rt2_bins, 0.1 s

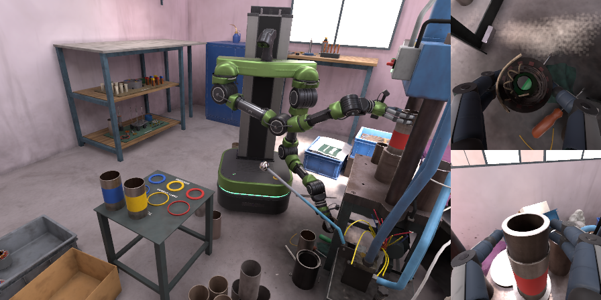R 440 590 790, 41 91 -10, 91 -41 0, 76, tips 0 -47 146, 12 46 146, -12 46 146. L 383 426 127, -12 50 -86, 98 -7 -18, 61, tips 0 39 145, 12 -39 147, -12 -39 147. Base. Camera 1541 -83 1119, -89 -7 -45, -10 99 4

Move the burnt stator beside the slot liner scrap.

0 128 128 128 128 128 128 102 128 128 128 128 128 128 128 128 128 128 107 135 129 129 116 163 128 128 128 128 128 128 128 128 128 128 128 128
